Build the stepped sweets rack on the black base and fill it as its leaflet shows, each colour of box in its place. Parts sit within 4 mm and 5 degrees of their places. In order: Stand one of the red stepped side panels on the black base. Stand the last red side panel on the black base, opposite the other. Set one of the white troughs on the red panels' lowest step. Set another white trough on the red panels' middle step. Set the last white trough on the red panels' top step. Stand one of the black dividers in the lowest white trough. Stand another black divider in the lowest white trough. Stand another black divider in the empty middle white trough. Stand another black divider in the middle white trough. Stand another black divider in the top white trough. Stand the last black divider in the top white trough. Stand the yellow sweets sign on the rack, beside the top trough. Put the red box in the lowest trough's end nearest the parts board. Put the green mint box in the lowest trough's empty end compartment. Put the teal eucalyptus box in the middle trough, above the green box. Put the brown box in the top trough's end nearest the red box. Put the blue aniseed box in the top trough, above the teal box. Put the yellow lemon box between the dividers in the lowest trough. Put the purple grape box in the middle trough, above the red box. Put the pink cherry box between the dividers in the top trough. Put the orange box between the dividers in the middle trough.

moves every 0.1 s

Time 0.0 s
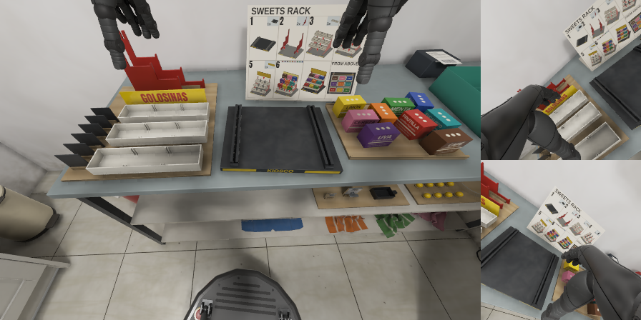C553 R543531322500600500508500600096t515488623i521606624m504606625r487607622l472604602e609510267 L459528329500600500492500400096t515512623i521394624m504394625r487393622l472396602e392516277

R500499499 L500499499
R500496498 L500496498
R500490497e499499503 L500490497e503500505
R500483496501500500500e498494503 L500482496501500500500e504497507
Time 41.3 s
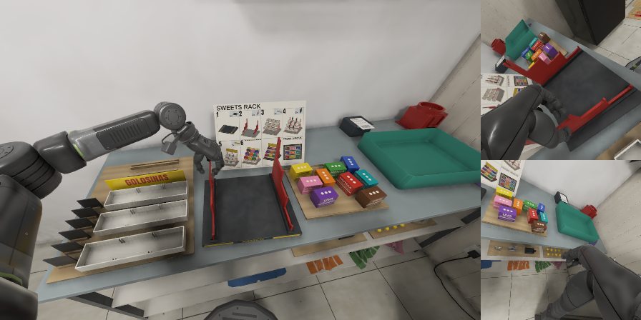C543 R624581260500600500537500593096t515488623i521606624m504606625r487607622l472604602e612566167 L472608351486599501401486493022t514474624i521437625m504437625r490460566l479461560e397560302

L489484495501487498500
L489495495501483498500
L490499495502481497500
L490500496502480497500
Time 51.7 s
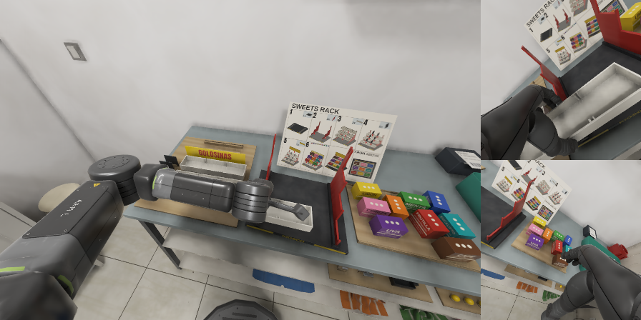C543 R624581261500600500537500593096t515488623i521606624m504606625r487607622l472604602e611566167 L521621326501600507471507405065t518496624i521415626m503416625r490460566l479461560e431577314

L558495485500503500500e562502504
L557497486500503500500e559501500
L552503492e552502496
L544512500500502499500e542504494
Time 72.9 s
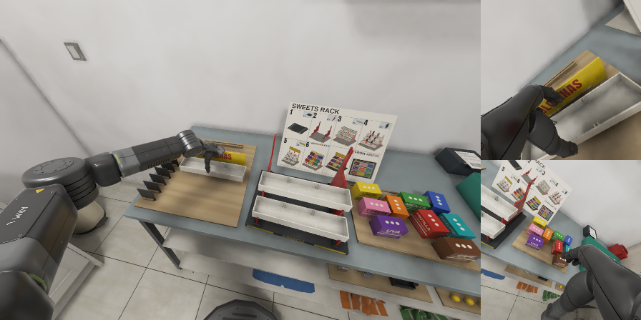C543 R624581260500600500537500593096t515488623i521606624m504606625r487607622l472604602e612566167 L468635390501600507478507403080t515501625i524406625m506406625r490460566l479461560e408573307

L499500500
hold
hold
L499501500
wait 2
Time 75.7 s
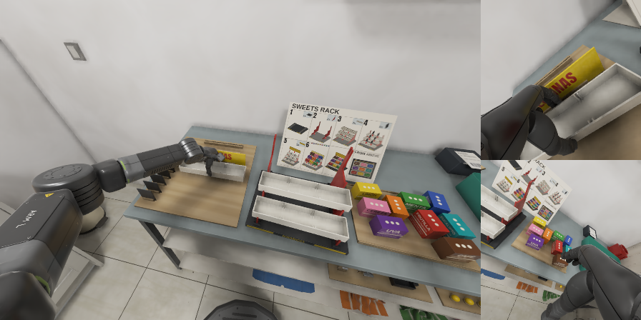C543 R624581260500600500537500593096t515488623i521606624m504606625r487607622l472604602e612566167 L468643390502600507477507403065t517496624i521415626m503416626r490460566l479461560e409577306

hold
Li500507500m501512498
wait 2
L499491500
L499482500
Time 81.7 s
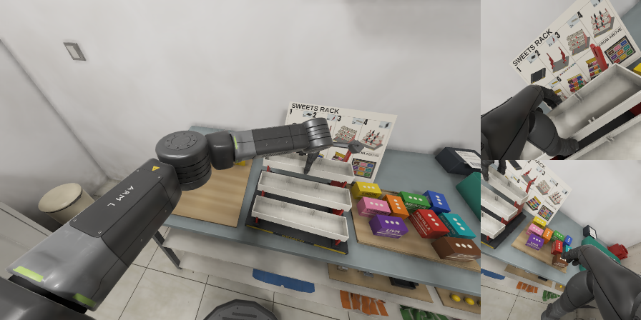C543 R624581260500600500537500593096t515488623i521606624m504606625r487607622l472604602e611565167 L559609364504600506468507406067t518497624i521415626m504416626r490460566l479461560e472561314

Lt496508500i500488498m500488500
L499500501t497510499i500493500m500490500
Lt499503500i500498501m500498500
Lt500499500i500502501m500501500
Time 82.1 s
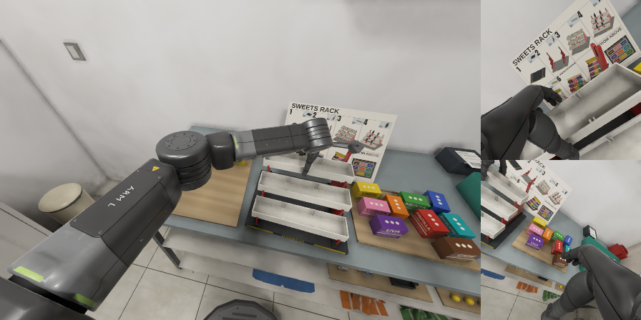C543 R624581260500600500537500593096t515488623i521606624m504606625r487607622l472604602e611565167 L559609364504600506468507406091t514509624i521403626m504403626r490460566l479461560e472561314

hold
Lt500497500
hold
hold
L499488500t501497500i503500499m503502499
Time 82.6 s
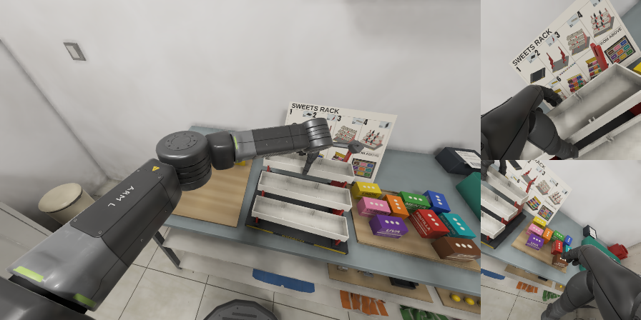C543 R624581260500600500537500593096t515488623i521606624m504606625r487607622l472604602e611565167 L559609364504600506468507406085t514505624i521406626m504405626r490460566l479461560e472561314

L498475499t501492500i503506499m503507499
L493462489t501488500i502510500m502512500
L485460479t500488500i500513500m500512500e482476506
L470467478t500488500i500513500m500512500
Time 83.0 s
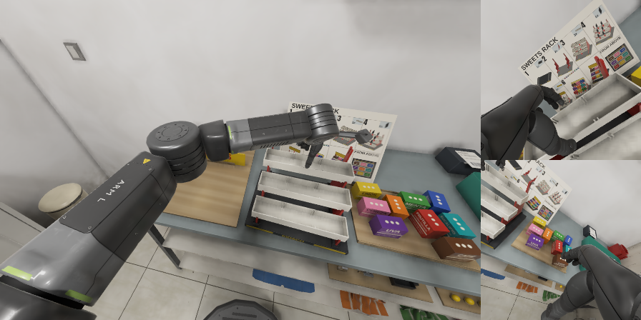C543 R623581260500600500537500593096t515488623i521606624m504606625r487607622l472604602e611565167 L557597360504600506468507406062t515493624i524416625m506416625r490460566l479461560e468555315

L455480487t500489500i500512500m500512500
L446497501499499501500t500489500i500512500m500512500
L444507513498499501500t500490500i500512500m500512500e452504506
L445514519498498501500t500490500i500511500m500511500e452506502
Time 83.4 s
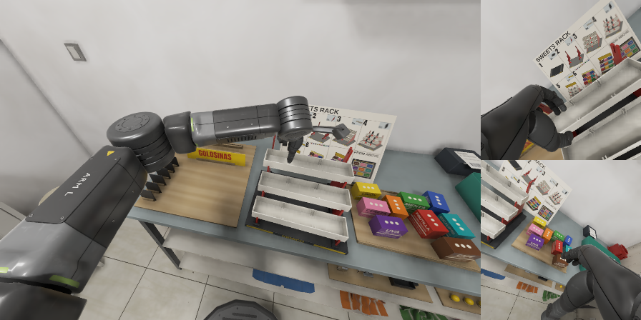C543 R624581260500600500537500593096t515488623i521606624m504606625r487607622l472604602e611566167 L538594358504600506469507405034t515480624i524432625m506431625r490460566l479461560e450553319

L445514521t500490500i500505500m500505500e455507500
L445513521499498501500t500499500i500501500m500501500e455508497
L446515520t501493499i499505499m500505499r500499499l500500499e457509495
L445514520499498500500t500498500i500502500m500502500r500499500l499500500e457509492
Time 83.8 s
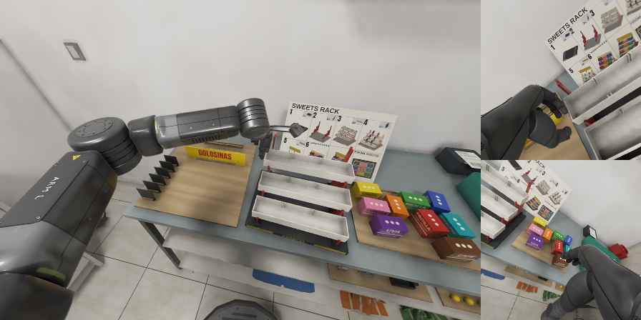C543 R624581260500600500537500593096t515488623i521606624m504606625r487607622l472604602e611566167 L517599365502600505471506404021t515473624i523437625m506437625r490460566l479461559e431556317

L446514520499498500500t500497500i501500500m500501500e459508490
L445514521t501490498i500504499m500504499r500500499l500500499e462507489
L445515521499499501500t500498500i500499500m500499500r500501500l501500500e465507488
L445514521499499501500e467506487
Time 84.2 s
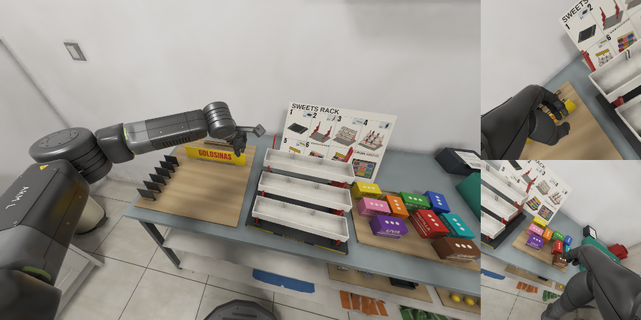C543 R624581260500600500537500593096t515488623i521606624m504606625r487607622l472604602e611566167 L496605373502600504473505404009t516465623i523441625m506441625r490460565l479461559e416560313

L446513520499498500500e469505486
L445514520499498500500e470505485
L446514520499498500500e473505485
L446514520e477506486
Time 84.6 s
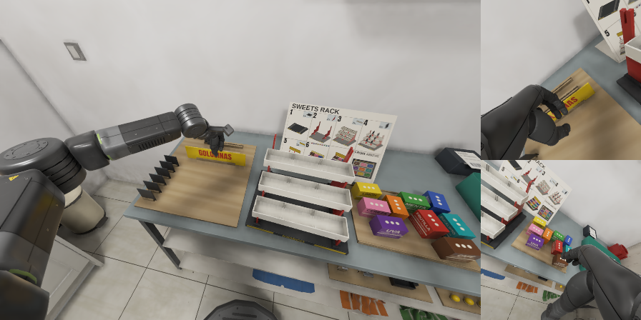C543 R624581260500600500537500593096t515488623i521606624m504606625r487607622l472604602e612566167 L475611380502600503475503403015t515468624i524438625m506438625r490460566l479461559e405562307

L446514521499498500500e480504487
L445514521499498501500
L445514521499498501500
L445514520
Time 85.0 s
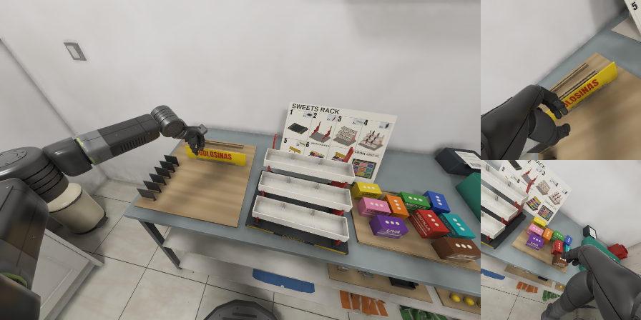C543 R624581260500600500537500593096t515488623i521606624m504606625r487607622l472604602e612566167 L453616388501600501477501403015t515468624i524438625m506438625r490460566l479461559e398563302

L446514520500498500500
L446514520500498500500
L447514520499498500500
L446514521e503504501
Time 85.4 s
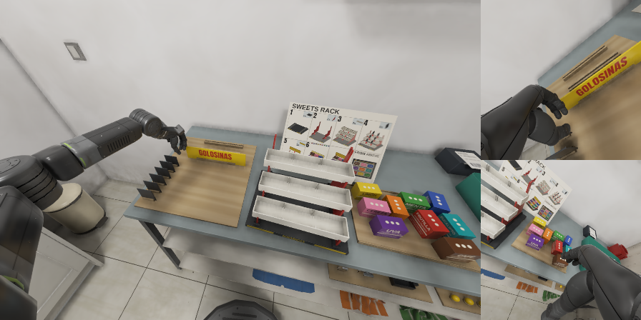C543 R624581260500600500537500593096t515488623i521606624m504606625r487607622l472604602e612566167 L432622395501600500479501402015t515468624i524438625m506438625r490460566l479461559e396567300

L449514520500499501500
L461516515500499501500
L476517509500499501500
L488511505
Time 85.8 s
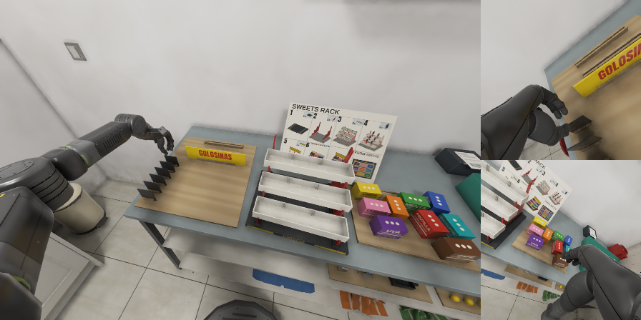C543 R624581260500600500537500593096t515488623i521606624m504606625r487607622l472604602e612566167 L416628401501600500481500402015t515468624i524438625m506438625r490460566l479461559e399569302

hold
hold
hold
hold
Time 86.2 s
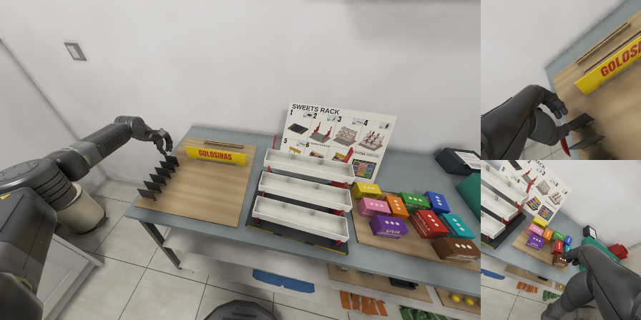C543 R624581260500600500537500593096t515488623i521606624m504606625r487607622l472604602e612566167 L415629401500600500481500402015t515468624i524438625m506438625r490460566l479461559e399570302

L501509500
L501518500
L501525500
L500522501
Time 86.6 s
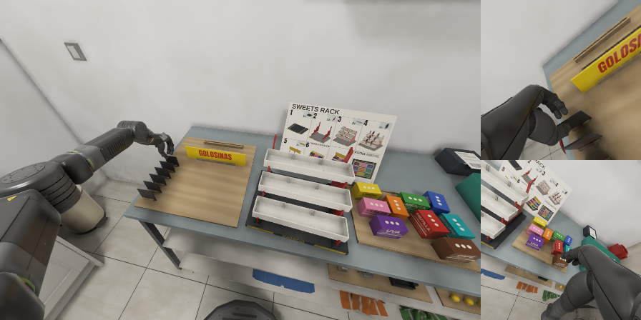C543 R624581260500600500537500593096t515488623i521606624m504606625r487607622l472604602e612566167 L415635401500600500481500402015t515468624i524438625m506438625r490460566l479461559e401573302

L501514501
L501505500
hold
L499500500
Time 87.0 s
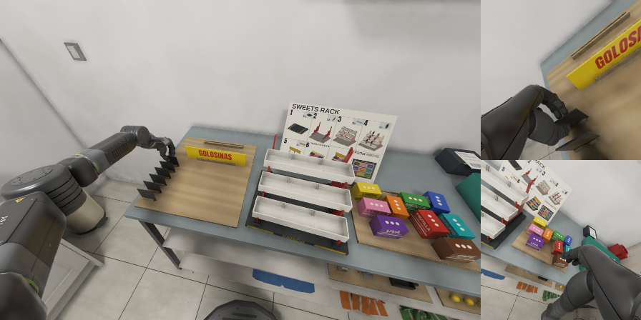C543 R624581260500600500537500593096t515488623i521606624m504606625r487607622l472604602e612566167 L415639401500600500481500402015t515468624i524438625m506438625r490460566l479461559e402575302

hold
hold
Lt501489498i498507498m498507497
hold
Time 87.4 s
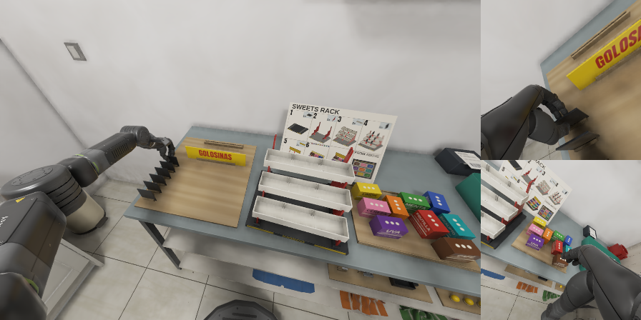C543 R624581260500600500537500593096t515488623i521606624m504606625r487607622l472604602e612566167 L415639401500600500481500402006t516463624i522442624m505442624r490460566l479461559e402575302

Lt501489498i498507498m499507497
Lt502489497i499507497m500507496
Lt502488496i499507497
Lt502486495i499507497
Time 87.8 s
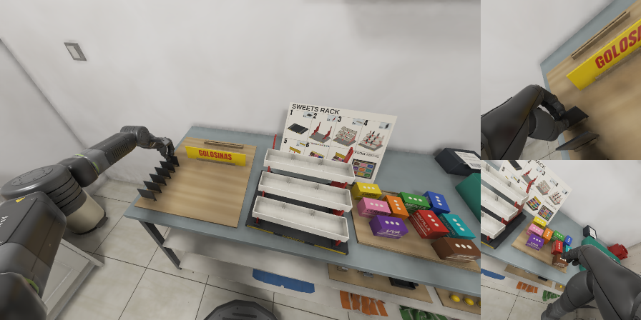C543 R624581260500600500537500593096t515488623i521606624m504606625r487607622l472604602e612566167 L415639401500600500481500402000t516458623i521445623m505445622r490460566l479461559e402575302

Li499507497
hold
hold
L500499501500505500500
L500497501500509500500
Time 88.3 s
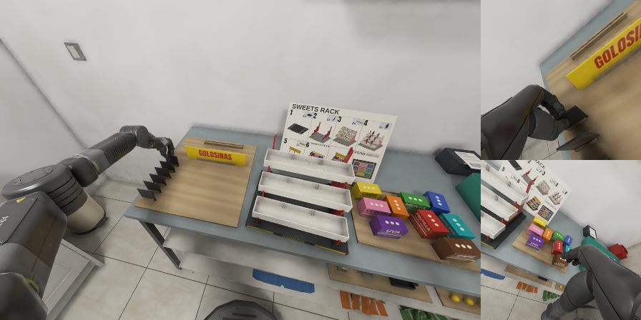C543 R624581261500600500537500593096t515488623i521606624m504606625r487607622l472604602e612566167 L415639401500600500477500403000t516458623i521445623m505445622r490460566l479461559e402575302

L500490500500508500500
L500482500
L500471501
L499465501
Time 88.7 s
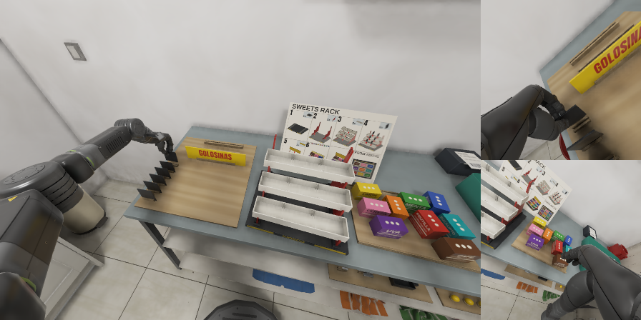C543 R624581260500600500537500593096t515488623i521606624m504606625r487607622l472604602e612566167 L415630401500600500472500404000t517458623i521444623m505445621r490460566l479461559e401573302

L500467500e492482499
L500475500
L500485500
hold
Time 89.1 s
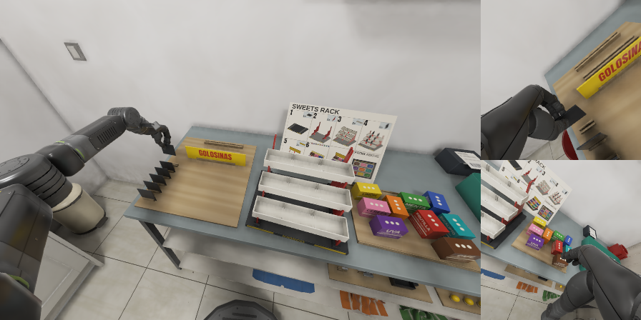C543 R624581260500600500537500593096t515488623i521606624m504606625r487607622l472604602e612566167 L415622401500600500472500404000t517458623i521444623m505445621r490460566l479461559e398567302

hold
hold
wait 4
L499491493
L500482485
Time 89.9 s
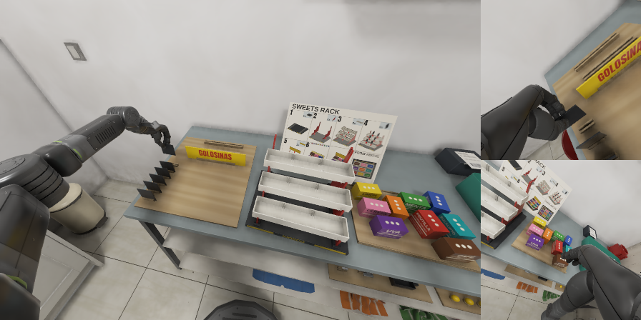C543 R624581260500600500537500593096t515488623i521606624m504606625r487607622l472604602e612566167 L415620399500600500472500404000t517458623i521444623m505445621r490460566l479461559e397567301

L511476475500505500500
L527478469501510500500
L542484468501515501500
L549491469501517501500e490496491
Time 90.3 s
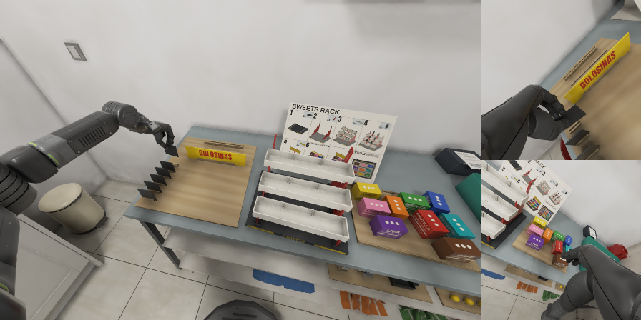C543 R624581261500600500537500593096t515488623i521606624m504606625r487607622l472604602e612566167 L427612388499600502459501409000t517458623i521444623m505445621r490460566l479461559e389564294

L553495471500518501500e496498496
L553496472501518501500e498498498
L553496472501518501500e502499502
L551495472501518500500e504500504
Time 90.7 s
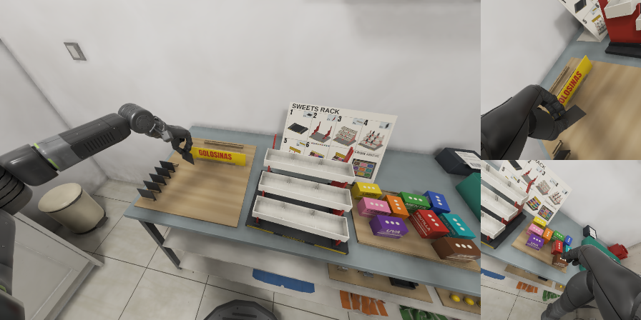C543 R624581260500600500537500593096t515488623i521606624m504606625r487607622l472604602e612566167 L448611377498600504438502421000t517458623i521444623m505445621r490460566l479461559e388563293

L552495472500518500500e507500507
L552496471500518501500e510499510
L552496471501518501500
L552495471501518501500
